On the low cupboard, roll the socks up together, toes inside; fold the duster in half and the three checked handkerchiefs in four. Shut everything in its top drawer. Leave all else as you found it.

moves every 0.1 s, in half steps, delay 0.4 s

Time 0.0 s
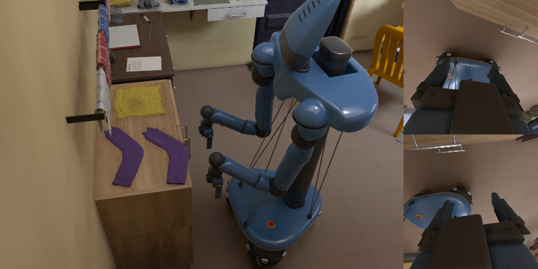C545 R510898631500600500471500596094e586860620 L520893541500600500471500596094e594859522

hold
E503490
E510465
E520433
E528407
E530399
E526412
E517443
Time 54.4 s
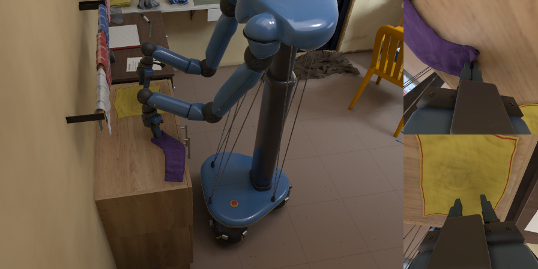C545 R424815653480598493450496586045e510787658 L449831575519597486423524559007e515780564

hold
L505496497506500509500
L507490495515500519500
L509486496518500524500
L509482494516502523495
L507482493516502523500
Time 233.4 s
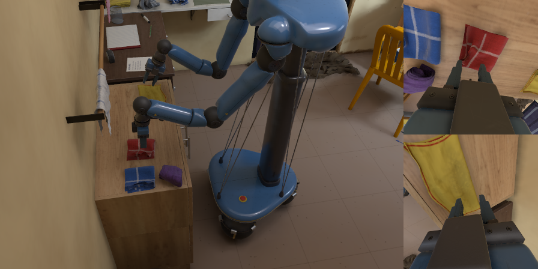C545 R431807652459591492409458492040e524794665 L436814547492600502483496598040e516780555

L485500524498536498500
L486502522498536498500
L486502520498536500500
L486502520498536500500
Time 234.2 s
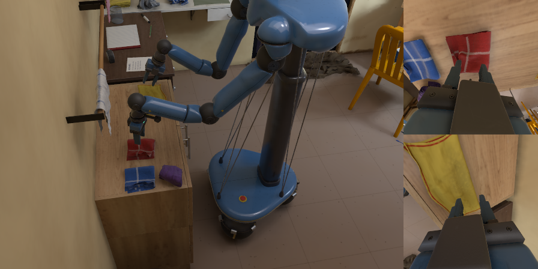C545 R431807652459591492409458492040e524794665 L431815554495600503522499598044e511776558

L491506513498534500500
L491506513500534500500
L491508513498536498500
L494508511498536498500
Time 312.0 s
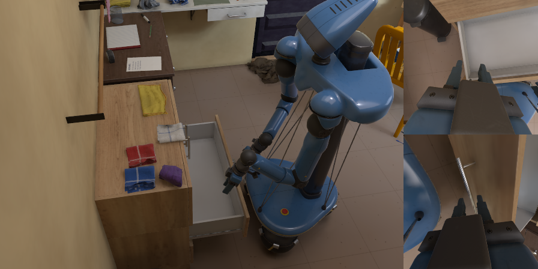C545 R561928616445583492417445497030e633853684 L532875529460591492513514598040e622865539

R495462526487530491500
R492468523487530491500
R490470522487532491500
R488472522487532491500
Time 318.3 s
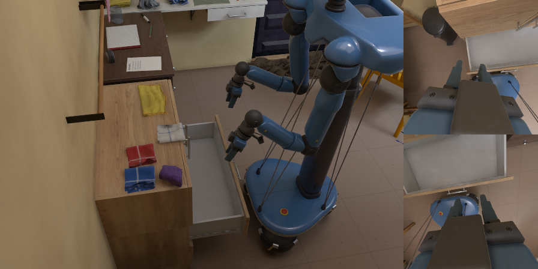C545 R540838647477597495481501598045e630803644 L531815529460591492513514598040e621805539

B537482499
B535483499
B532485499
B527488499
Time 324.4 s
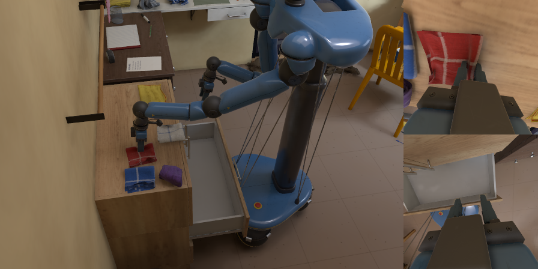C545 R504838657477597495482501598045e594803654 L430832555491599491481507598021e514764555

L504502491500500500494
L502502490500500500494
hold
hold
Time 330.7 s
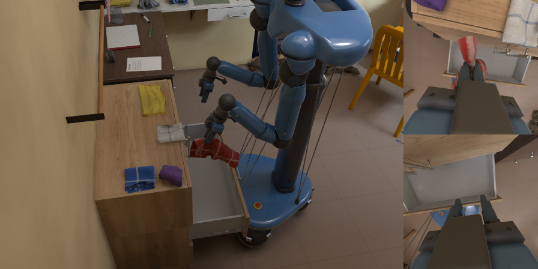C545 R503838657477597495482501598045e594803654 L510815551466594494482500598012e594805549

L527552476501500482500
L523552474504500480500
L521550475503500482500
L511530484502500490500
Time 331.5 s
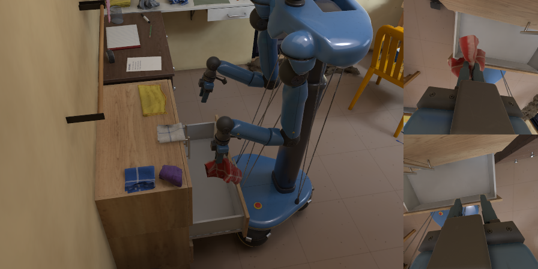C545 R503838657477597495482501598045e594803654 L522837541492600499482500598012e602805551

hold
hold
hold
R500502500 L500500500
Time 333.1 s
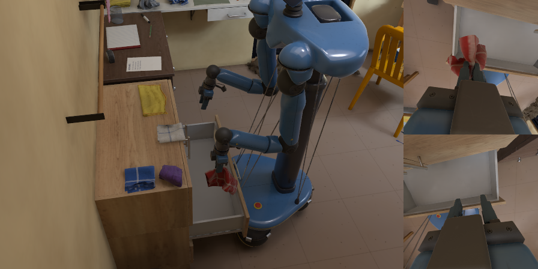C545 R503853657477597495482501598045e594815654 L523854540495600499482500598012e602817551

R500540500e500540500 L500540500e498540500
R500540500e500540500 L500540500e500540500
R500538500e500540500 L500538500e498540500
R500536500e498540500 L500536500e498540500
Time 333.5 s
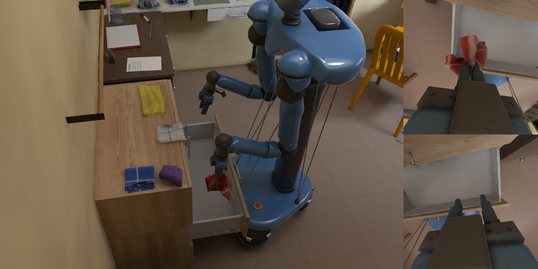C545 R504861657477597495482501598045e594824654 L523863540494600499482500598012e602826551

R500538500e500540500 L500538500e498540500
R500538500e500540500 L500538500e498540500
R500540500e500540500 L500540500e500540500
R500540500e500540500 L500540500e500540500
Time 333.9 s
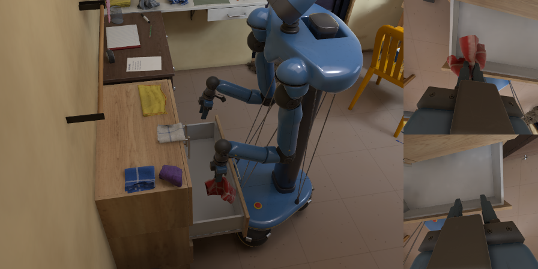C545 R504870657477597495482501598045e594833654 L523871540494600499482500598012e602835551

R500540500e500540500 L500540500e500540500
R500540500e500540500 L500540500e500540500
R500538500e500540500 L500538500e498540500
R500538500e500540500 L500538500e500540500
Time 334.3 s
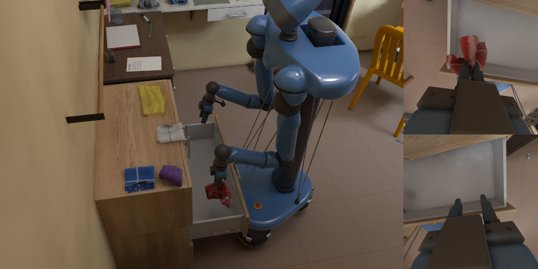C545 R504879657477597495482501598045e594842654 L523880540494600499482500598012e602844551

R500538500e500540500 L500538500e500540500
R500540500e500540500 L500540500e500540500
R500536500e498540500 L500536500e498540500
R500528500e496540499 L500528500e496540499
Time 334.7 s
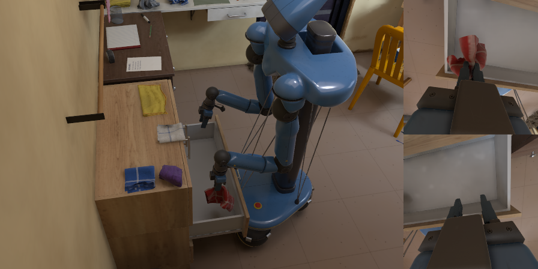C545 R504888657477597495482501598045e594851654 L523889540494600499482500598012e602853551

R500520500e496532499 L500518500e496532499
Re498516500 L500510500e498516500
hold
hold
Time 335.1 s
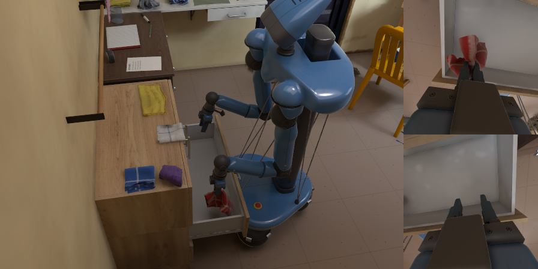C545 R503897657477597495482501598045e594860654 L523898540494600499482500598012e602862551

hold
hold
hold
hold
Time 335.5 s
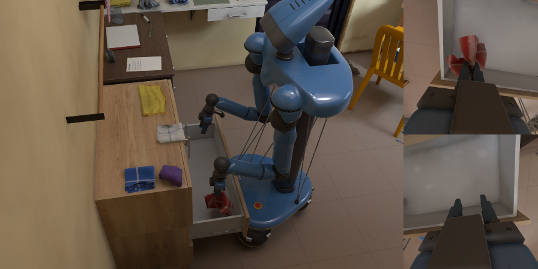C545 R503899657477597495482501598045e594864654 L523901540494600499482500598012e602866551

hold
R500496500 L502494500
R500482500e500482500 L500480500e500482500
R500464500e500464500 L500464500e498464500
R500454500e500458500 L500454500e498458500
R500452500e498460500 L500452500e496460499
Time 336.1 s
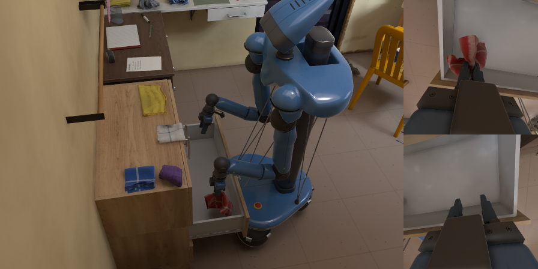C545 R503899657477597495482501598045e594864654 L523901540494600499482500598012e602866551

R500456500e498460500 L500456500e498460500
R500460500e500460500 L500460500e500460500
R500466500e502460500 L500466500e502460500
R500476500e504462499 L500476500e504462501
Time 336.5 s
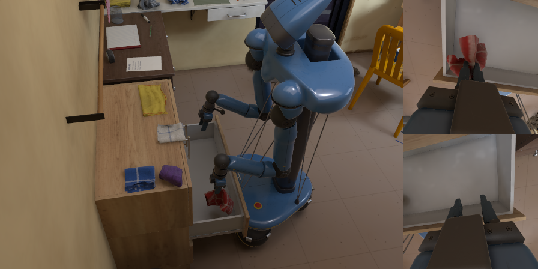C545 R503894657477597495482501598045e593858654 L523895540494600499482500598012e601860551

hold
hold
hold
R500498500
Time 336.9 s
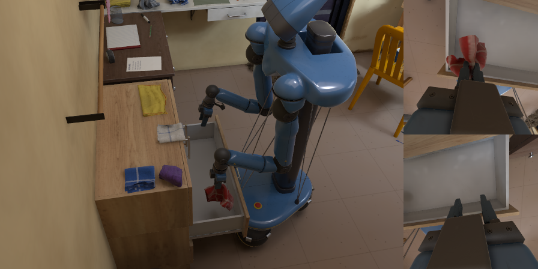C545 R503883657477597495482501598045e593849654 L523884540494600499482500598012e601851551

hold
hold
hold
hold
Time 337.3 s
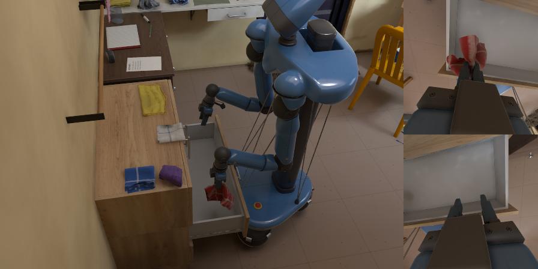C545 R503882657477597495482501598045e594846654 L523883540494600499482500598012e602849551

R498490469507486505515
R495480438512474510500
R495474428514468511500
R493472430514468511500
R492472431514468513500
R492470431514468513500
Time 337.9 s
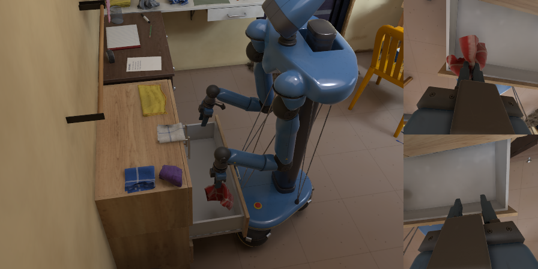C545 R503881653475597497475497597045e594846655 L523883540494600499482500598012e602849551

R494468434514470511500
R493466438514470511500
R491466439514468513500
R491464439514468513500
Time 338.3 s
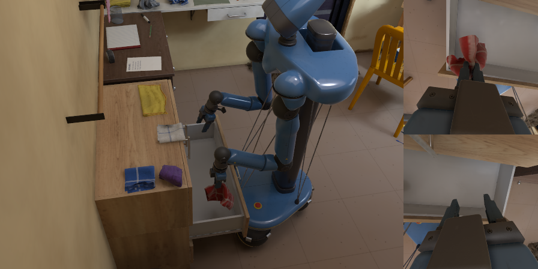C545 R502875639467595500456484588060e592847663 L523883540494600499482500598012e602849551

R491462439514468511500
R490458441514470511500
R492456442514470513500
R492452442514468513500
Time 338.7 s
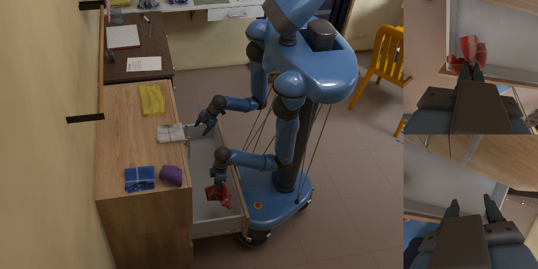C545 R500867623457590502437468571060e584848665 L523883540494600499482500598012e602849551

R492448444514468513500
R492448446514470515500
R489448449514470515500
R488446453514470513500
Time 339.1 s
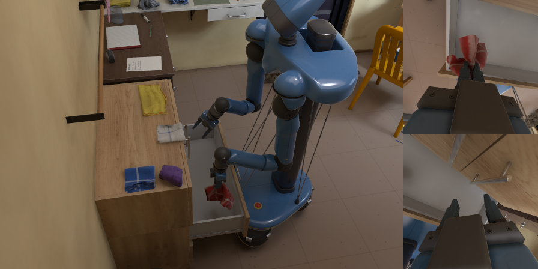C545 R498858610449586501426455550060e575849660 L523883540494600499482500598012e602849551

R486448457514470513500
R481450462514470513500
R476448467514470511500
R469446470515470507500
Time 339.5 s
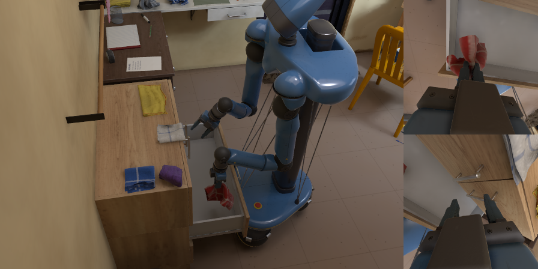C545 R496848599441581498422444529060e568849652 L523883540494600499482500598012e602849551

R464460475513474504500
R460476483511478504500
R459490489
R459498492502496502500
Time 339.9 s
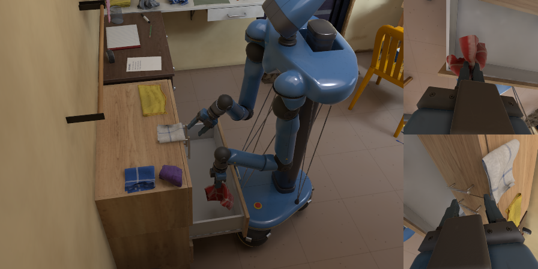C545 R492836591435576492424435504060e562848642 L523883540494600499482500598012e602849551

R457502492
R459504492
R474504495
hold
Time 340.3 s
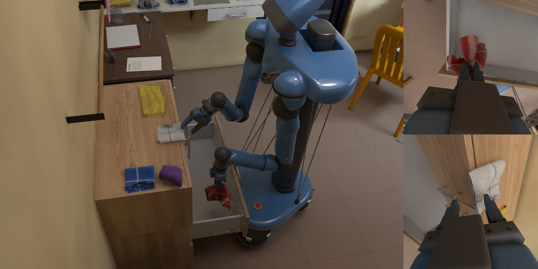C545 R484830586435575488427433487060e555845635 L523883540494600499482500598012e602849551

hold
hold
hold
R498516500
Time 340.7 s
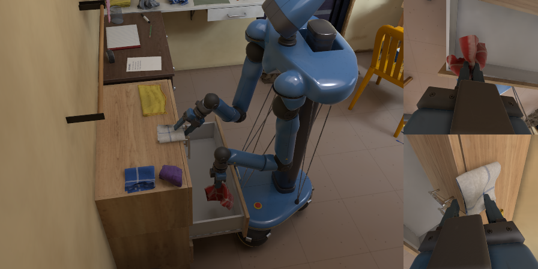C545 R475831585434574488427433486060e551844634 L523883540494600499482500598012e602849551

R496530499498502500500
R496530499
R498522500500500500500
R500514500
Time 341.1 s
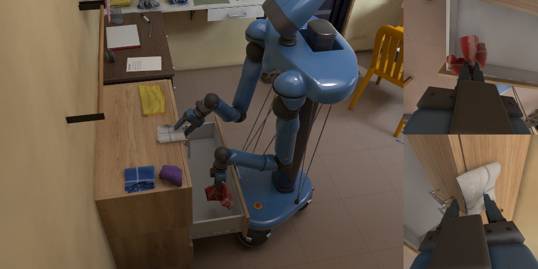C545 R475831585434574488427433486060e552844634 L523883540494600499482500598012e602849551

R503508496
R504504489500500502500
R508502481
R508502477499500504500
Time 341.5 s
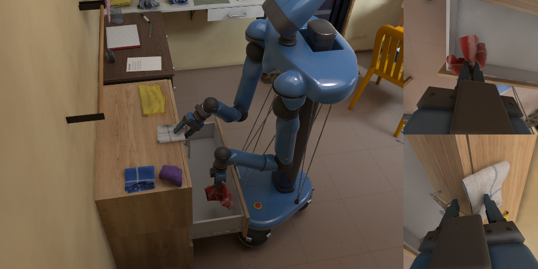C545 R475837585434574488427433487060e554846637 L523883540494600499482500598012e602849551

R508502477499500506500
R512504480498500510500
R513504482497500514500
R515504486497498516500
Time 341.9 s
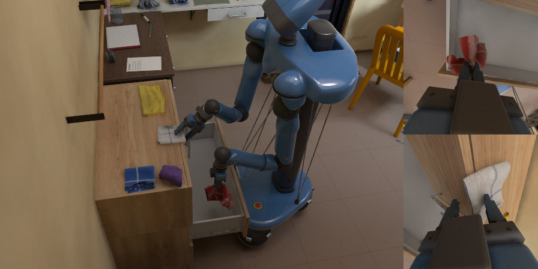C545 R476837582433573488428432488060e555846636 L523883540494600499482500598012e602849551

R514506492497498518500
R513504496496500520500
R511504498496500522500
R512504500496500522500
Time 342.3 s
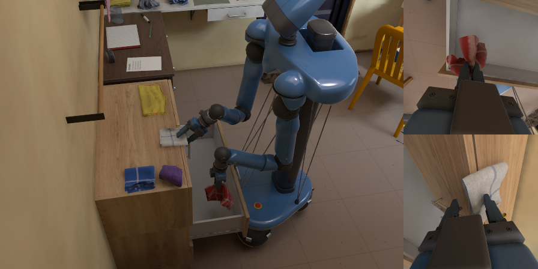C545 R478838578427567487434426489060e558846637 L523883540494600499482500598012e602849551

R512504500496500520500
R508502499498500512500
hold
hold
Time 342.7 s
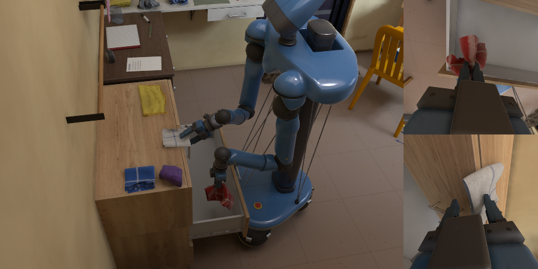C545 R481839577418555485445417491060e564848644 L523883540494600499482500598012e602849551

hold
R496492501499498504488
R493486503499498508476
R495484503498500510500
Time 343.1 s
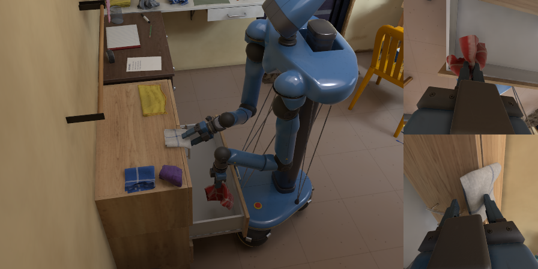C545 R482839577413547484454412492060e567849648 L523883540494600499482500598012e602849551

R496482499498500510466
R496482499498500510500
R498484500499500508490
R498486500499500506490
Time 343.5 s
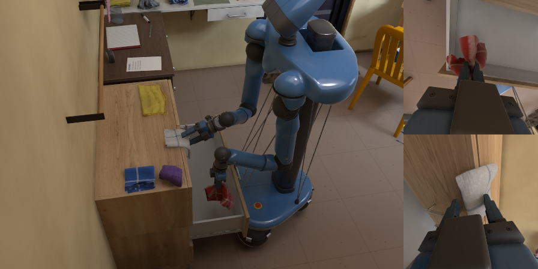C545 R482838577412545483456410492059e568849649 L523883540494600499482500598012e602849551

R498488500499500506490
R498488500499500504492
R498488500500500502494
R496492499
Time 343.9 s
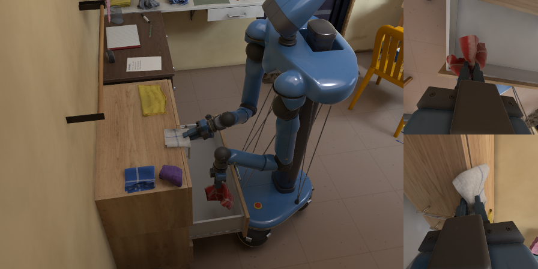C545 R481834577409538483463407493015e568849649 L523883540494600499482500598012e602849551

hold
hold
hold
hold
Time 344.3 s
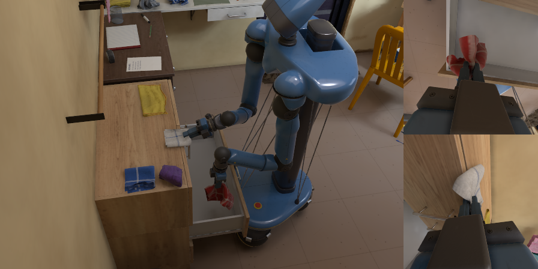C545 R480832577408535483465406494006e568849649 L523883540494600499482500598012e602849551

R506494499
R514488501
R520486504
R524488504
R526490505500500502500
R530494505
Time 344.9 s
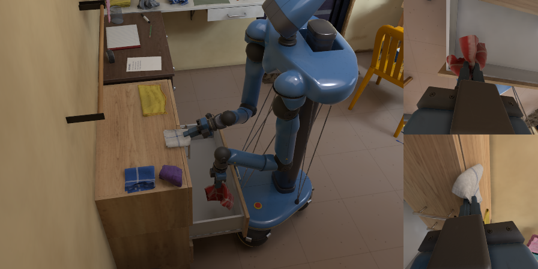C545 R481831577408535483465406494006e568849649 L523883540494600499482500598012e602849551

R533496506502500502500
R536498504499500504500
R524498504
hold
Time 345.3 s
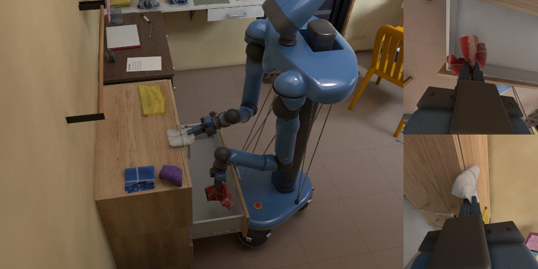C545 R487828578408535483466406494006e569849650 L523883540494600499482500598012e602849551

hold
R500500500
hold
hold
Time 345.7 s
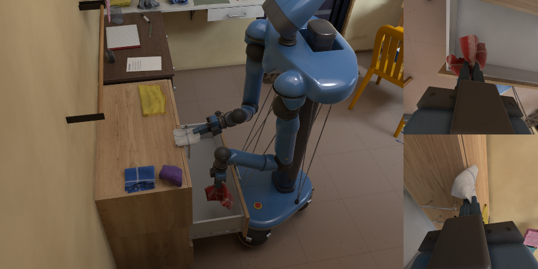C545 R493828579407533483468406494006e571849654 L523883540494600499482500598012e602849551

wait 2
R507502516502500498500
R515502531503500496500
R518504538501500496500
R518506538501502496500
R516508537501502496500
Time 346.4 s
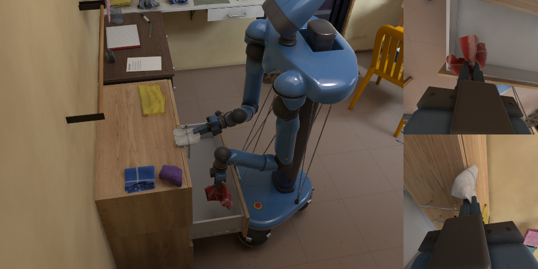C545 R493828579407533483468406494006e571849654 L523883540494600499482500598012e602849551

R516508535501500496500
R518512536501500494500
R518516538501500494500
R518522538501500494500
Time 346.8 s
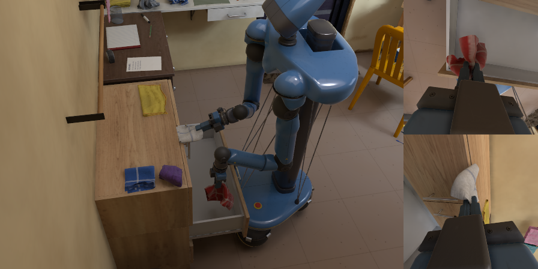C545 R496829586408535483465406493006e573849661 L523883540494600499482500598012e602849551

R518526538501500494500
R516530533501500494500
R513536527501502494500
R511540516501502494500
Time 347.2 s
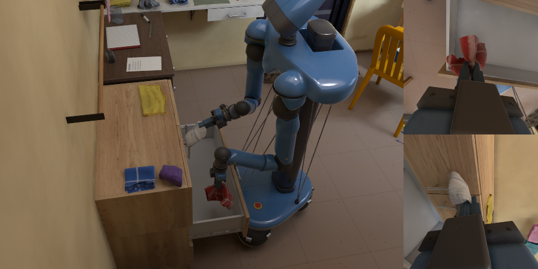C545 R500831595410539483461408493006e576848670 L523883540494600499482500598012e602849551

R510544510501500492500
R509550508502500490500
R507558505502500490500
R505562505502500490500
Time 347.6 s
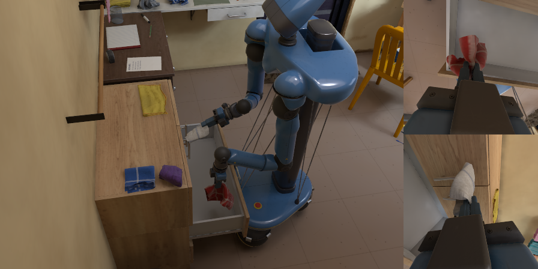C545 R504838602411544484457410492006e580846680 L523883540494600499482500598012e602849551

R505564505502500488500
R506564503502500488500
R504564501502500490500
R502562500502500490500
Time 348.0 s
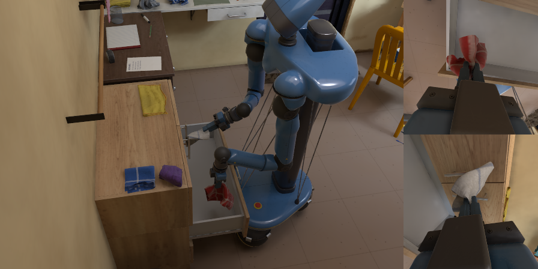C545 R505849604414549485452413491006e582844684 L523883540494600499482500598012e602849551

R502562498502498488500
R501562496502498488500
R499562496502500490500
R497562495502500490500
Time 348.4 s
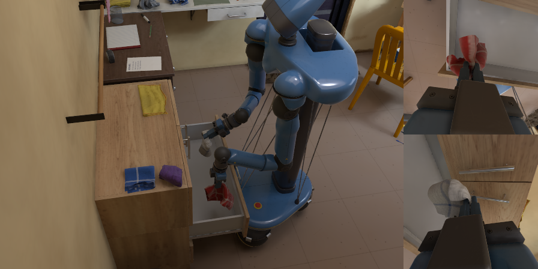C545 R506864604418556486445417490006e583843686 L523883540494600499482500598012e602849551

R498562491502500488500
R496564491502500488500
R496560491502500490500
R497536495501500494500
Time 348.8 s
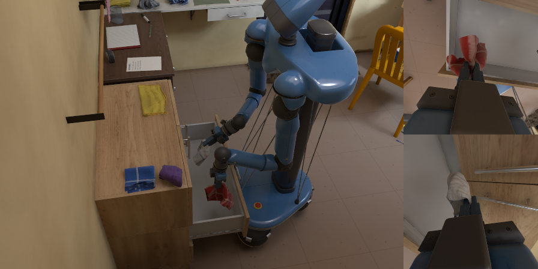C545 R506878604423563486438422489006e584844685 L523883540494600499482500598012e602849551

hold
hold
hold
hold
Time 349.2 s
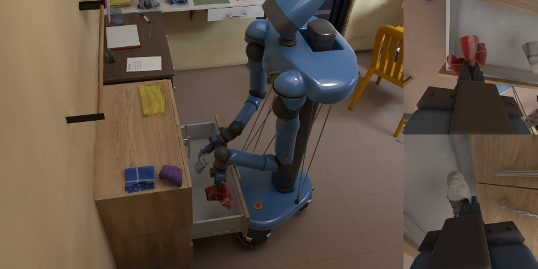C545 R505891602428568487433427488006e584845680 L523883540494600499482500598012e602849551

hold
hold
hold
hold
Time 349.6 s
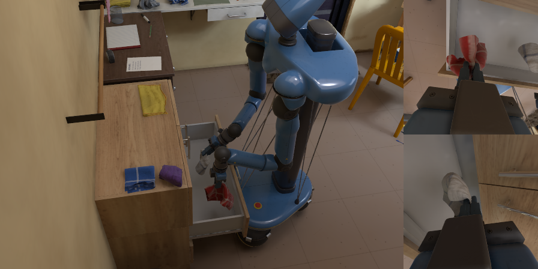C545 R505893602429570488431428487006e584845680 L523883540494600499482500598012e602849551

hold
hold
hold
hold
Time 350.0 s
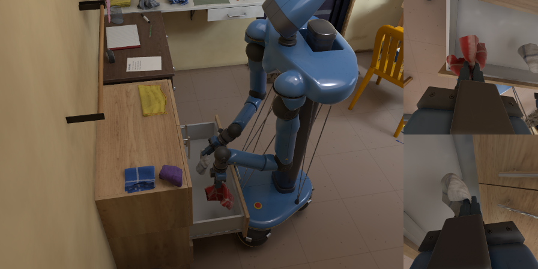C545 R505893602429570488431428487006e584845680 L523883540494600499482500598012e602849551

hold
hold
hold
hold
